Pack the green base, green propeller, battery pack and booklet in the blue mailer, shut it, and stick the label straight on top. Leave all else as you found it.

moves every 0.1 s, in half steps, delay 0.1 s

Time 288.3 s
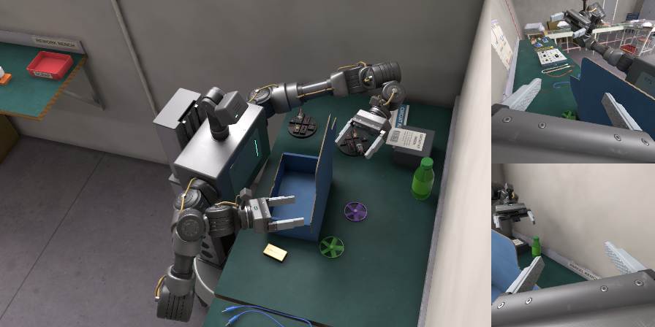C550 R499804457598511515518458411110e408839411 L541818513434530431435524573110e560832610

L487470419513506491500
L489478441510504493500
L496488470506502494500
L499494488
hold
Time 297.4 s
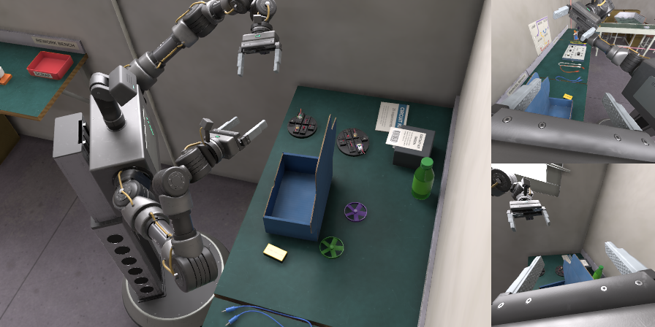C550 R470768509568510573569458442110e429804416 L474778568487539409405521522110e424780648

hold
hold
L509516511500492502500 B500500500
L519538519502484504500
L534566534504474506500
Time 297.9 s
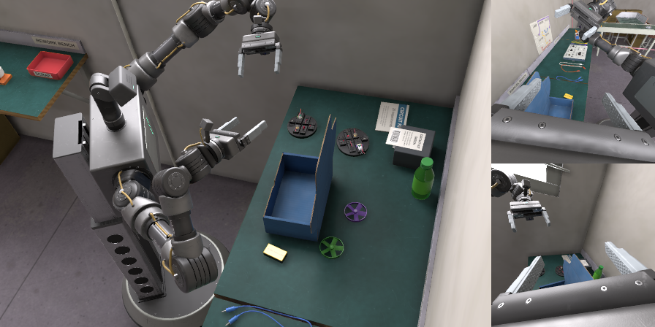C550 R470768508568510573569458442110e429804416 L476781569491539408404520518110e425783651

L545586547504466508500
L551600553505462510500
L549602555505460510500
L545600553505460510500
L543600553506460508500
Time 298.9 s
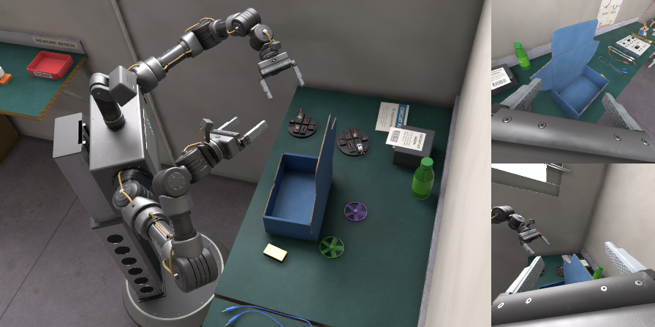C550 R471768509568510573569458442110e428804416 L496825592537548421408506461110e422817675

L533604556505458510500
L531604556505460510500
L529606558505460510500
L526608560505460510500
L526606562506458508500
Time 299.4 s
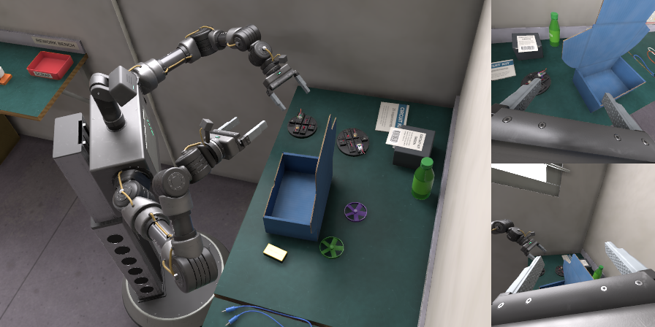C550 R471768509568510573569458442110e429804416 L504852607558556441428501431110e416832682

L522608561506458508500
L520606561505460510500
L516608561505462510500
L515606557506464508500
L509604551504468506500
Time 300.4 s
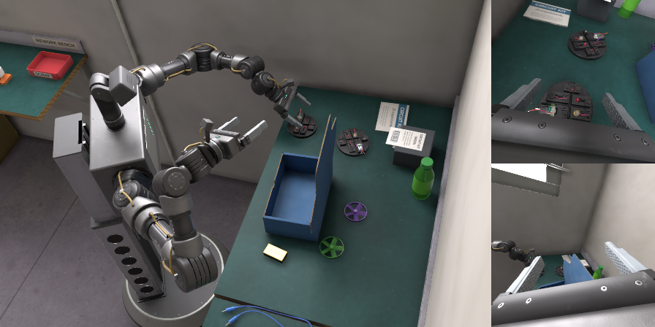C550 R471768509568510573569458442110e429804416 L510895628571566474466500406110e410852683

hold
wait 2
L500504496500498500500
L502512494
L502524492
L502532494
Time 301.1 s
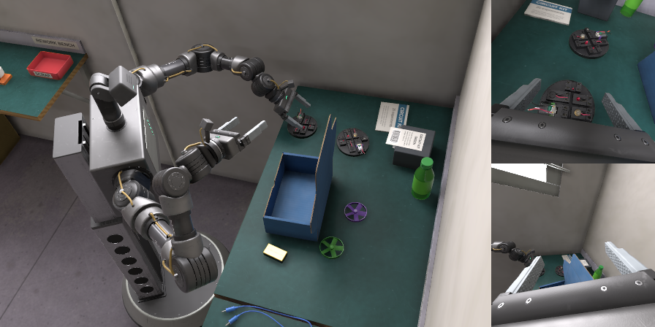C550 R470768509568510573569458442110e429804416 L510896627571566475467500406110e411853682

L500538496
L500538498
L500530500
L500520502
L498510500
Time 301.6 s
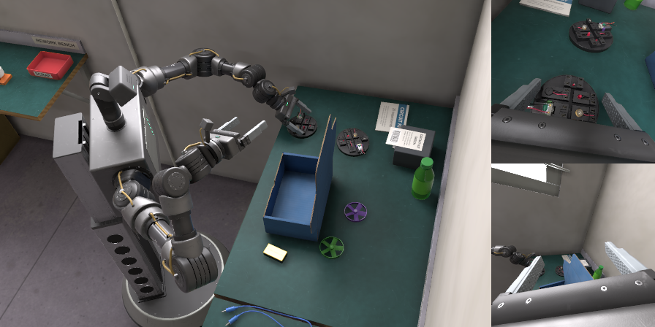C550 R470768509568510573569458442110e429804416 L511904627571566475467500406110e410857681

hold
hold
L500500500500500500483
hold
hold
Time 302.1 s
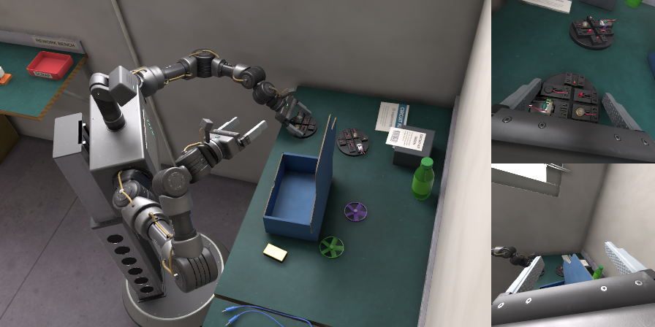C550 R470768509568510573569458442110e429804416 L511905627571566475467500406100e410858681

L500498500
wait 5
L500498500
hold
hold
L500484492
L503466480500502500500
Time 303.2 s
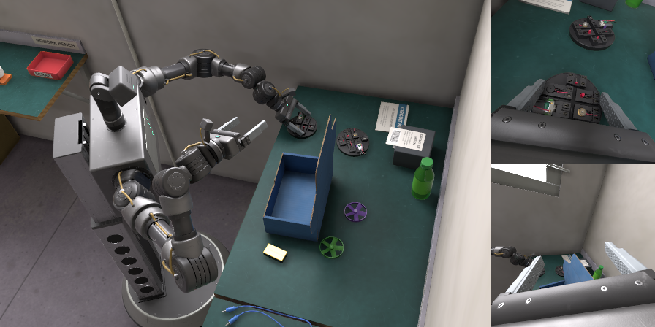C550 R471768509568510573569458442110e429804416 L511904627571566475467500406098e410857681

L506442458500506502500
L506432438500512502500
L505422416500518502500
L502424400500524502500
L501426390500526502500
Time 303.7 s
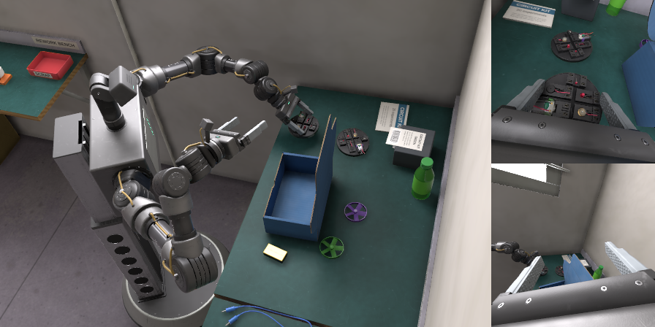C550 R471768509568510573569458442110e429804416 L512891614568566469459500409098e416851677

L499430384500528502500
L497440384500528500500
L495448381498526500500
L493462379498524500500
L493468375498524500500
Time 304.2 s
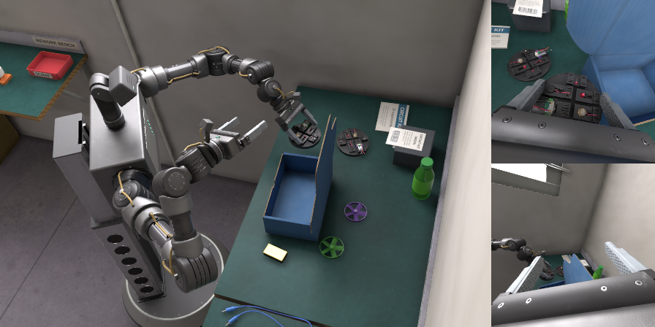C550 R471768509568510573569458442110e429804416 L511875583558566453439499421098e430841661

L492480373500524498500
L492488373500524498500
L491502375500522498500
L491514381500520498500
L492532395500518498500
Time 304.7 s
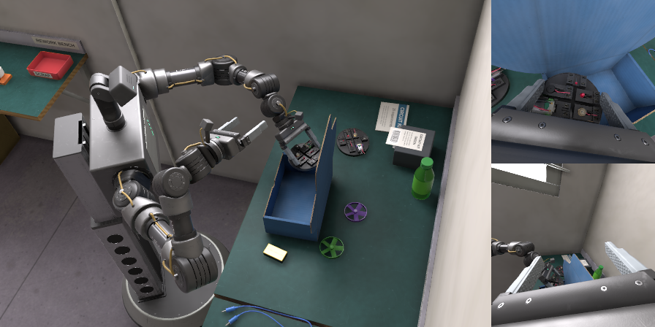C550 R471768508568510573569458442110e429804416 L509873556550566444426499433098e437838645

L495546414500514498500
L498564440
L500578460
L501588476
L503588482
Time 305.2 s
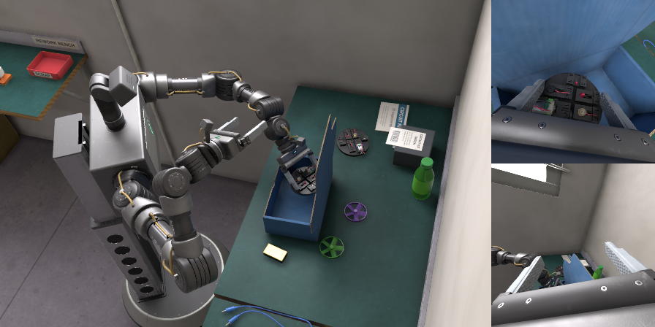C550 R471768508568510573569458442110e429804416 L509889539546566440421500439098e439847629

L503578486500500500500
L503564488
L500544492
L500526496500500500510
L502510500500500500508
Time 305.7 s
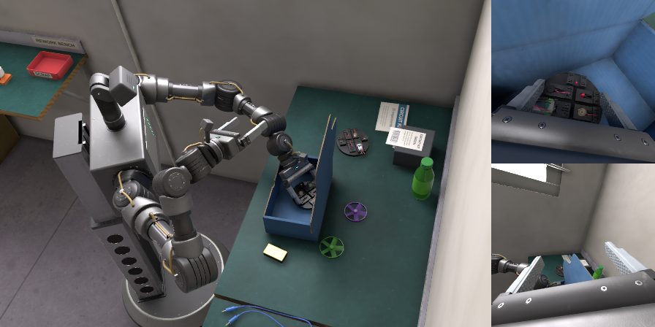C550 R471768508568510573569458442110e429804416 L510903536546566440421500439098e437854625

hold
hold
hold
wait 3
R507518488498498502483 L498486502
R516542475498496506500 L496466506
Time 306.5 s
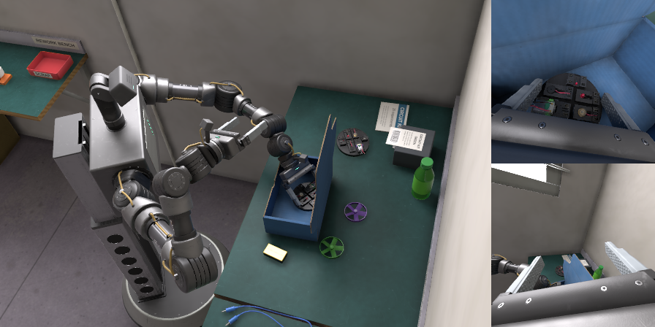C550 R471768508568510573569458442110e428805416 L510904536546566440421500439106e437854625

R527572456495492512500 L495436512
R533592444493490514500 L495412516
R538604436491488515500 L495398524
R540608438491488515500 L492396532
R542606440491488515500 L489404549e501454544
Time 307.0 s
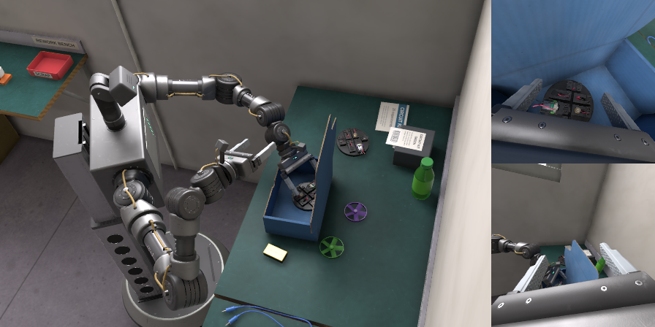C550 R478787497561520577577462449093e415819405 L509886540546566441421500439106e439843632

R543608442491488515500 L482416565500498502500
R543608442491488515500 L477436587502496502500
R543608444493488518500 L474450595502496502500
R545606449493488518500 L477466583502496502500
R547610455491488517500 L482478561
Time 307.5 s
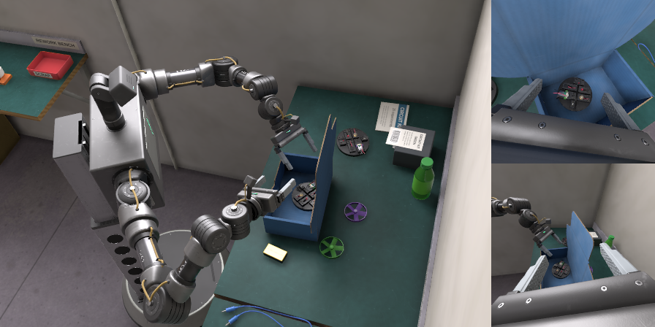C550 R487810484551532580585468459093e407823401 L504870555547567442422500437106e437837645

R546612463491488515500 L492492532
R546616467491488515500
R546614473491488515500
R547616481491488515500
R547618489491490515500e560520532
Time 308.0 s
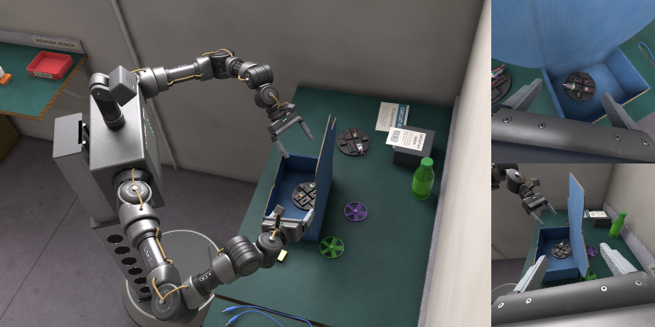C550 R499839474536544583593479471093e416829405 L502867563547567443423500436106e435836651

R546620497491490515500e566520538
R544620499491488515500e571516546
R544618503491488515500
R546618503491490515500
R546620507491490515500e586496573
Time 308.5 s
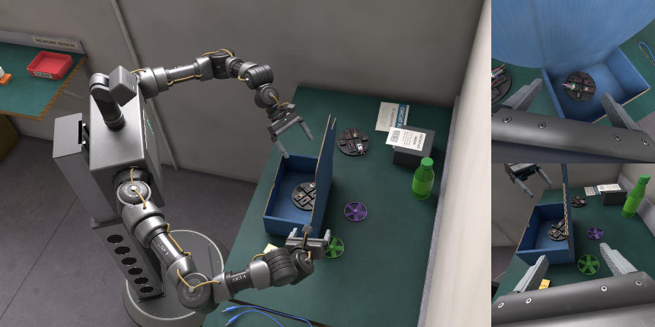C550 R509868473521553582598490481093e433833417 L502867563547567443423500436106e435836651

R543614511491490513500e587492583
R543606517491492512500e581492589
R542596529491494510500e569504588 L498500502
R538586536494496508500e555516579
R530564536e534524560
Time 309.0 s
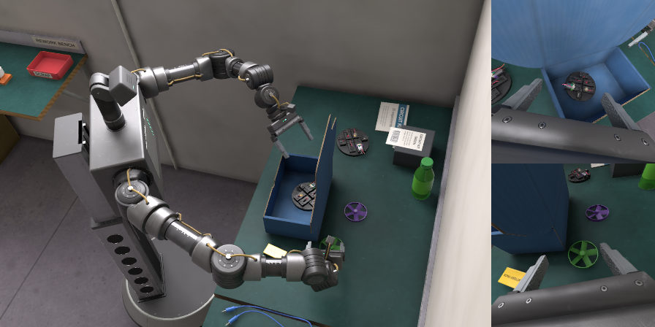C550 R520893478509559580599499489093e451833438 L502867564547567443423500436106e435836651

R518544529e520524537
R509522517e509514515
Re502506504
hold
R500500500
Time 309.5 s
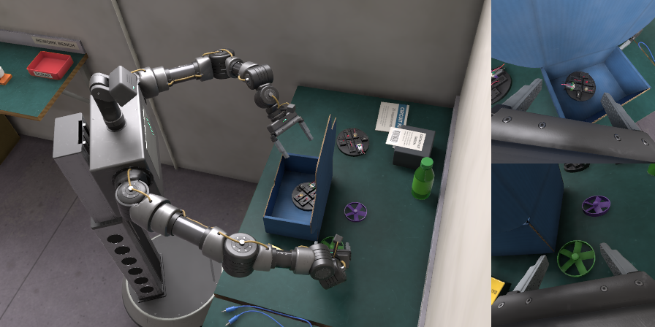C550 R523901482508560580599500489093e454836443 L502867564547567443423500436106e435836651

hold
hold
R502510506500498500503
R503520514
R503534522
R503538522
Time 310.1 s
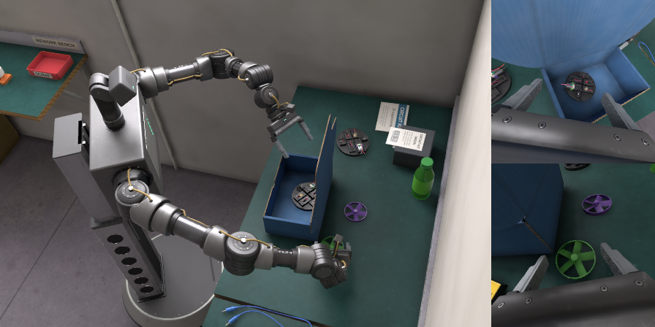C550 R524904484508560580600500490096e455838445 L502867564547567443423500436106e435836651

R501534518
R501522512
hold
hold
hold
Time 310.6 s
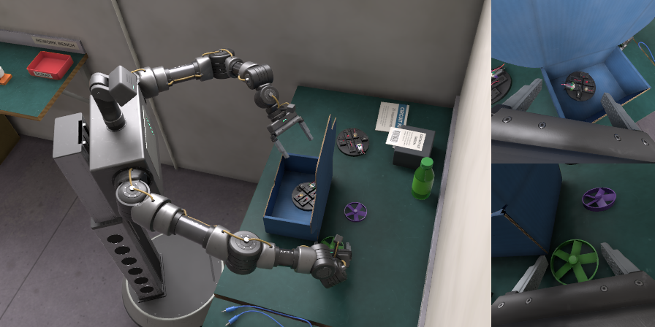C550 R524909487508560580600500490096e455842448 L502867564547567443423500436106e435836651

R500500500500500500497
hold
hold
R500498500500500500497
hold
R500498500500500500497
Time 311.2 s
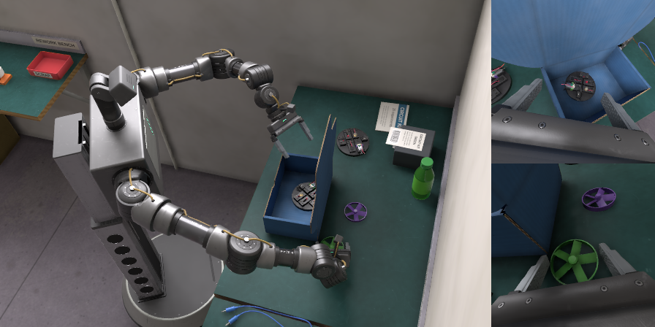C550 R524909487508560580600500490090e456842448 L502867564547567443423500436106e435836651

hold
R500500502500500500497
hold
R500500502500500500497
R500500500
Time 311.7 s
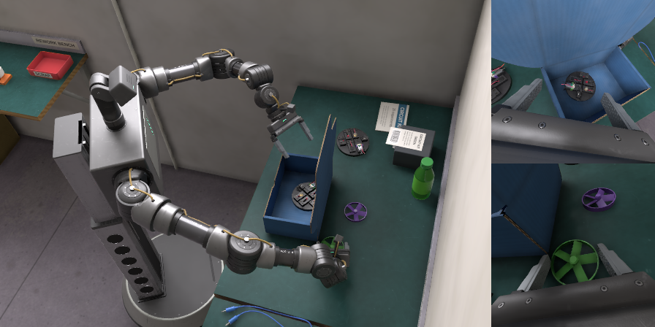C550 R524909487508560580600500490082e456842448 L502867564547567443423500436106e435836651

R500500500500500500497
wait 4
R498486494
R497470486
R485448475498502500500
R466440468498502502500
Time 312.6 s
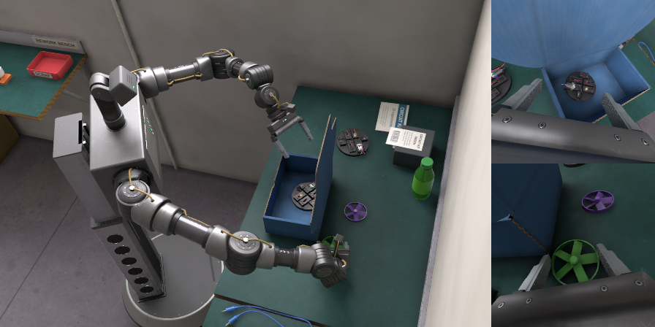C550 R523905485508560580599500490081e454839444 L502867564547567443423500436106e435836651

R438434462500504502500
R416438461500504502500
R402440460500504502500
R398442462500504502500
R398446468500506502500
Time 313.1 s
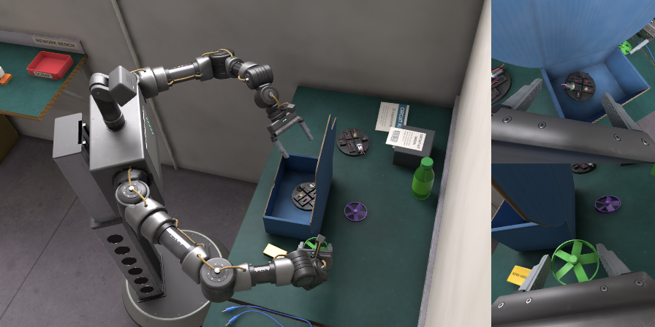C550 R505890476510561579599501486081e434833418 L502867563547567443423500437106e435836651

R405448478500506500500
R420454495500506500500
R437460512502506500500
R456470533502506502500
R475478551502508502500
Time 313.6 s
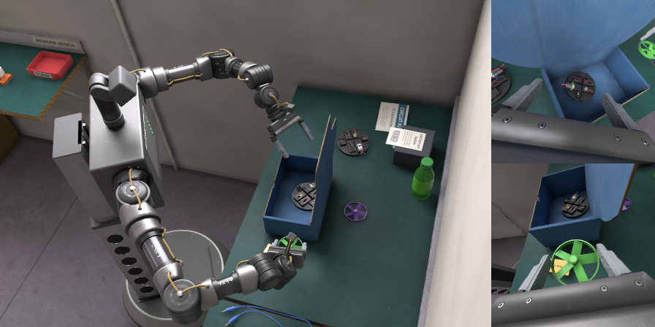C550 R487880476515561578598501480081e415830405 L502867564547567443423500436106e435836651

R496484572500508500500
R511492589500508498500
R526498604500508498500
R535502612502508500500
R541504619500508500500
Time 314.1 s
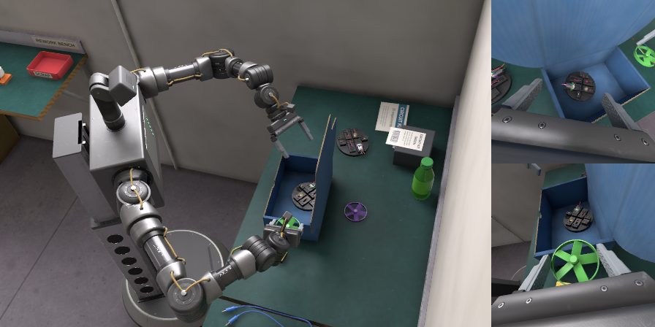C550 R490878497520561577596501474081e423833410 L502867564547567443423500436106e435836651

R543504621500508498500e581514561
R543504621500508498500
R541504619500508498500
R539508615500508498500
R538514606500508498500
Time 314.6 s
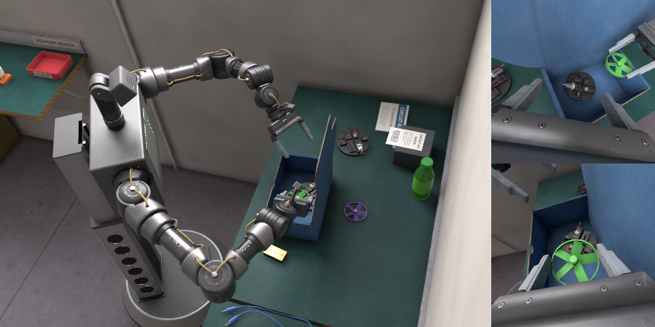C550 R499879522525560576595501468081e438836422 L502867564547567443423500436106e435836651

R531530590
R522544571500504500500
R511562547
R504574528
R501572514
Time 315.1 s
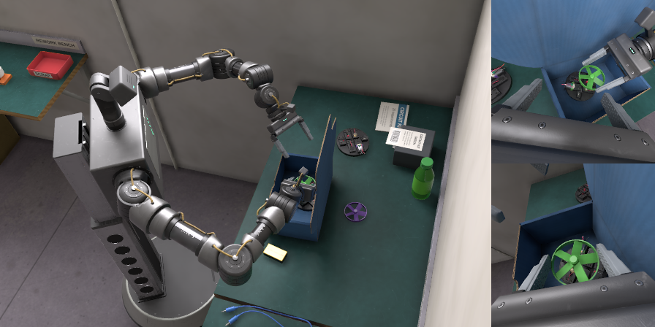C550 R505891541527560575594500465081e450844439 L502867564547567443423500436106e435836651

R500562508500502498500
R498540506
R498524502500500500509
R500510500500500500500
hold
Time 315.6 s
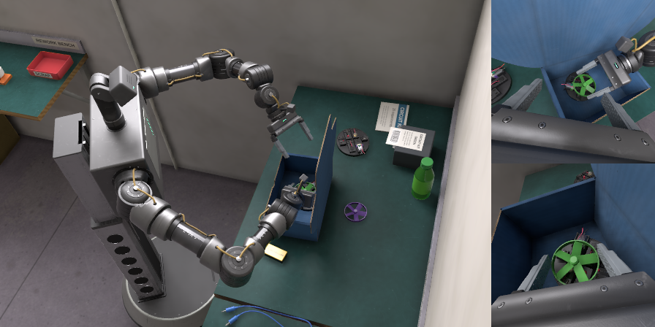C550 R505900542528560575594500465090e450849440 L502867564547567443423500436106e435836651

hold
hold
hold
R500484498
R500466496
R499436490
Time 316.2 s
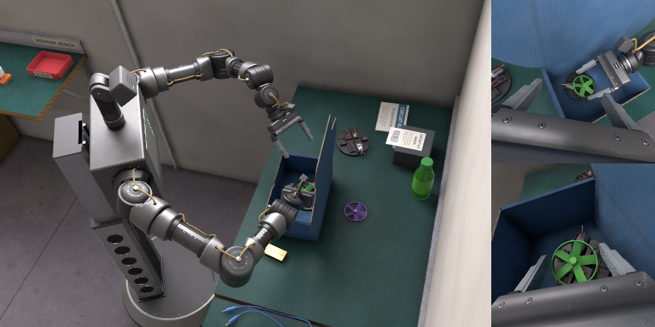C550 R505898542528560575594500465090e450848440 L502867564547567443423500436106e435836651

R495418482
R488410467498502504500
R481418451494502508500
R468436430489504511500e477438455
R457452411485504515500
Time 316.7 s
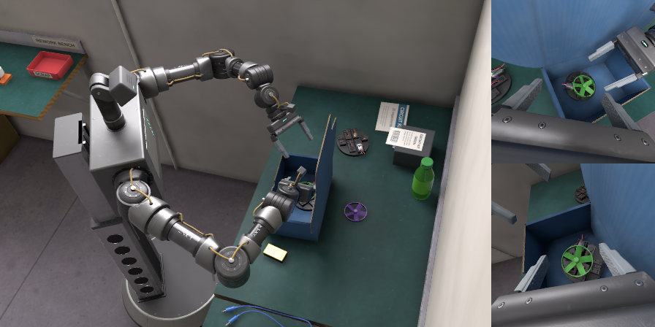C550 R502879533527564572593502463090e447836432 L502867564547567443423500436106e435836651

R446468397481506517500
R442482390479506517500
R441496388477508515500
R442510392477508515500
R444526398477508513500
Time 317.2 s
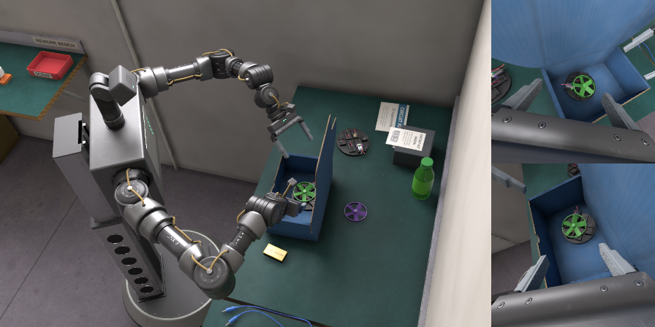C550 R489875508523577559590507456090e435827419 L502867564547567443423500436106e435836651

R448542405477508509500
R451560411476508507500
R457572419476506505500
R466584436480506503500
R475586452484504501500
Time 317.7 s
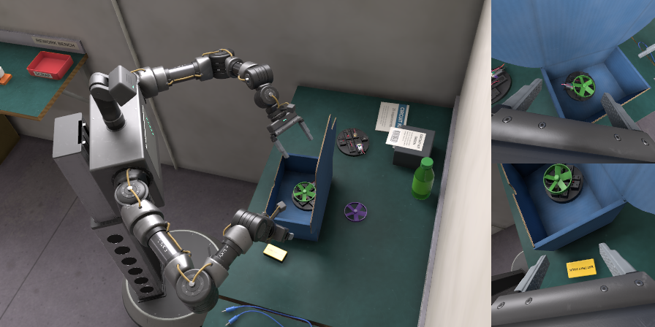C550 R478889488522588543587503450090e425828411 L502867564547567443423500436106e435835651

R484574469488504499500
R491554481
R496530492
R498512496498500500500
hold
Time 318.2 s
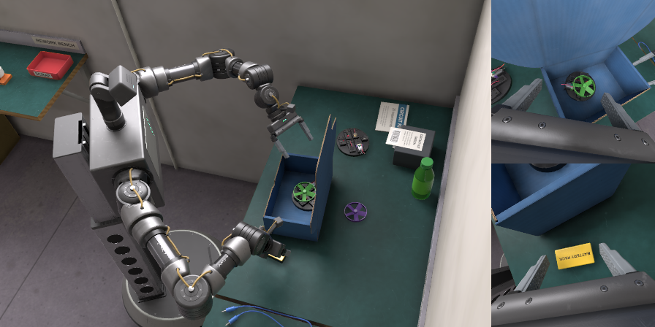C550 R475901483522590538586500449090e423832410 L502867564547567443423500436106e435835651

R500498500
hold
hold
R500508502
R500520502
R500534502502500500500
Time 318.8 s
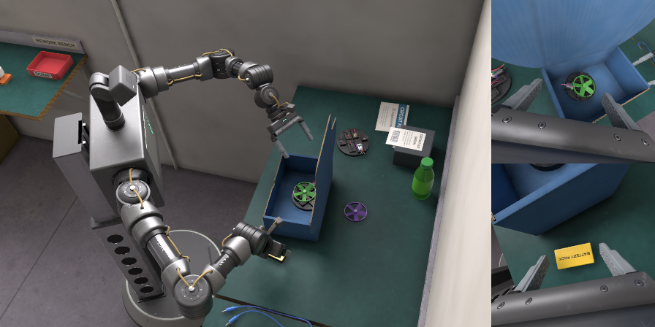C550 R475903483522590537586500449090e423832410 L502867564547567443423500436106e435835651

R500538500
R498534500
R498524502
R500512502500502500500
Re502496500
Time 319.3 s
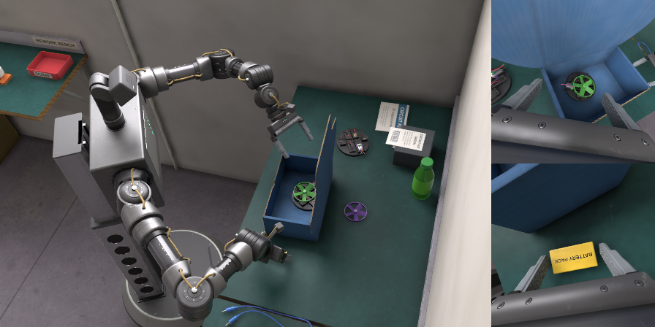C550 R475909483522590538586500448090e423835410 L502867564547567443423500436106e435835651

R500500500
R500500500500500500480
hold
hold
hold
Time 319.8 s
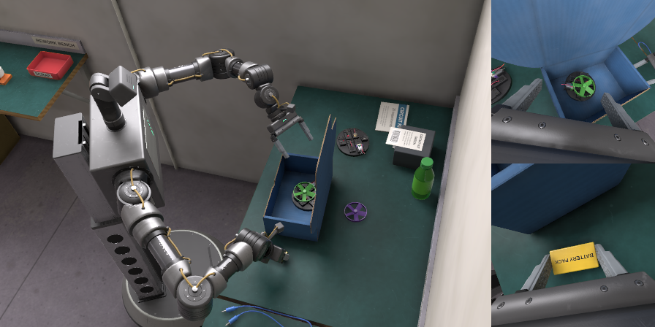C550 R475910483522590538585501448075e423834410 L502867564547567443423500436106e435836651

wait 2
R500482500
R504462500
R510432505502500500500
R513414511504500500500
R521400521
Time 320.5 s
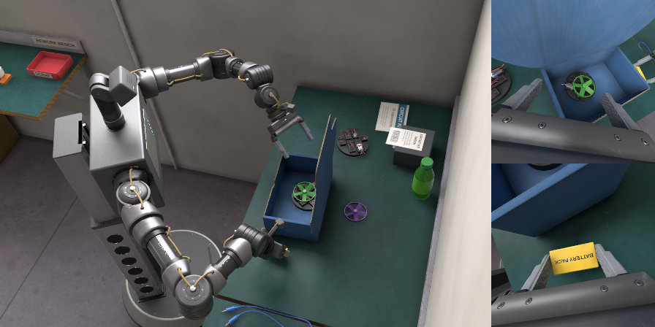C550 R477901484523589539585501448075e423832410 L502867564547567443423500436106e435836651

R526400532504502500500
R531412546504504500500
R535428556504506500500e550468537
R538450568502508500500
R539470578498512500500
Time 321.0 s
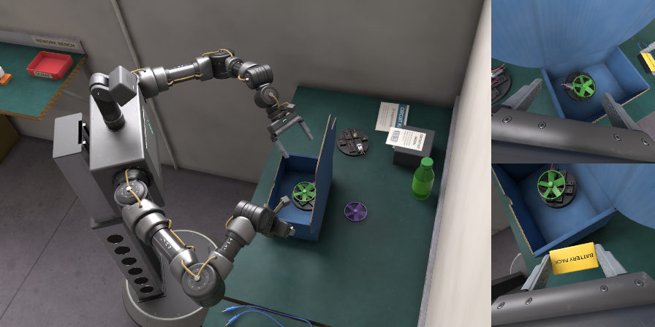C550 R484880495524588541584503445075e434824417 L502867564547567443423500436106e435835651

R539494586496514500500
R537514590494514500500e573488581
R529536584494510500500e562492574
R522552573496508500500e550504567
R511568559498506500500
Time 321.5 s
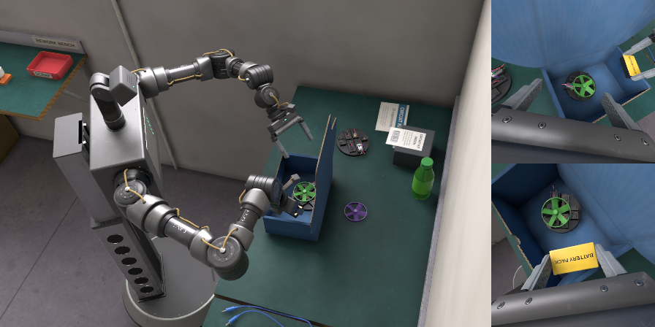C550 R492884515527590535578501437075e450822435 L502867564547567443423500436106e435836651

R505576546
R502582538
R502578534
R500572528e509556523
R503558520
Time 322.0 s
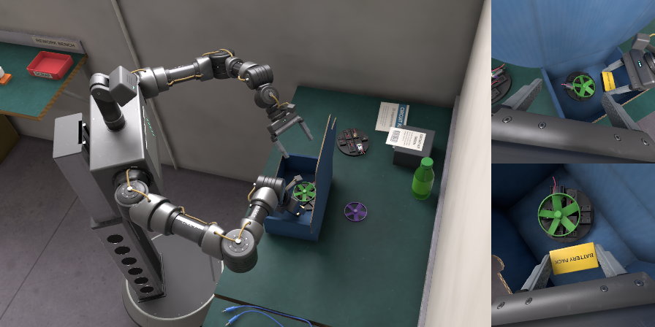C550 R494903524527590534577501436075e455833444 L502867564547567443423500436106e435836651

R501540512
R502522506500500498510
R500508502500500498509
hold
R500500500500500500500
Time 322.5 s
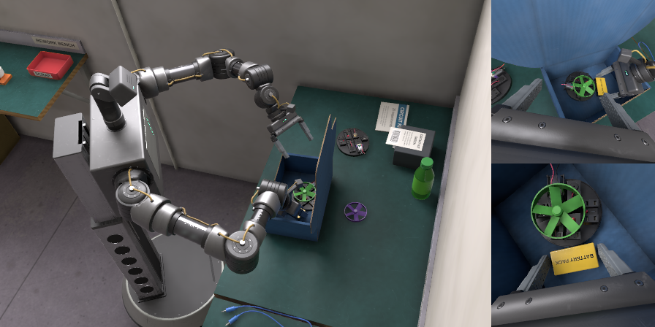C550 R494908526528590534577500436084e455838445 L502867564547567443423500436106e435836651

hold
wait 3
R498482496 L500478500
R497464490 L500460500
R495432478 L500454500
R494414466 L498468500
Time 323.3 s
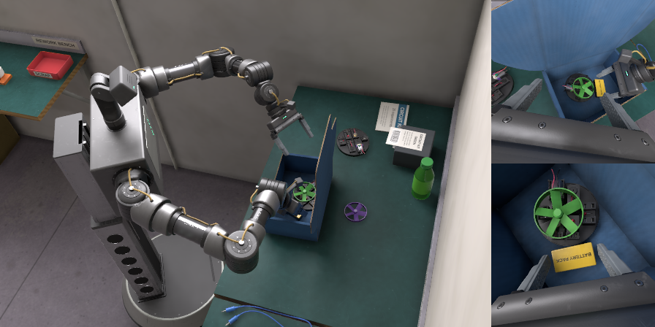C550 R494903524528590534577500436084e455834444 L502862564547567443423500436106e436832651

R499400458 L498480500
R500408462502500500500
R502430472 L500500500
R503454480504498498500
hold
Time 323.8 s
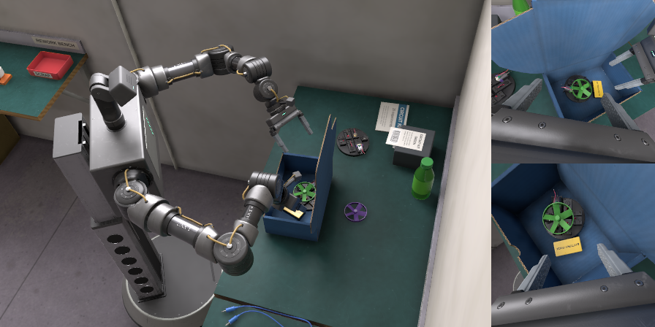C550 R494884516529589535577501436084e451824436 L502859564547567443423500436106e436830651

R500494496
hold
hold
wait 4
R500496500
R500488500e500484500 L500490502e500490500
